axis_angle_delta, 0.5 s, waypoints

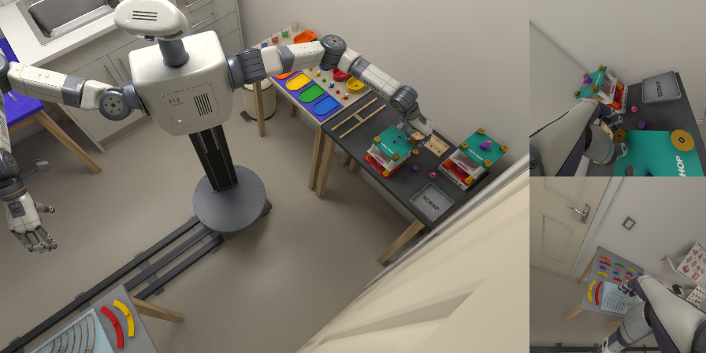R 390 -488 405, 0 0 -100, 100 0 0, 96, tips 15 -12 123, 21 106 124, 4 106 125, -13 107 122, -28 104 102. L 358 783 167, 0 0 -100, -63 -77 0, 18, tips 15 -28 124, 24 -61 125, 6 -61 125, -10 -43 56, -22 -41 51. Base. Camera 891 60 1276, -46 9 -88, 30 95 -6

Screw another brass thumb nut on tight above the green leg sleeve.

right position: 0.0 0.0 0.0; rotation: -0.80 0.60 -0.04 0.1
left position: -0.1 -0.1 -0.1; rotation: 0.00 0.00 -1.00 40.6; gripper: 0.4; thumb: 0.0 -1.0 -0.3; index: -0.2 0.4 -0.1; middle: 0.0 0.5 -0.2; ring: 0.0 0.0 0.0; little: 0.0 0.0 0.0
base: 0.0 0.0 0.0
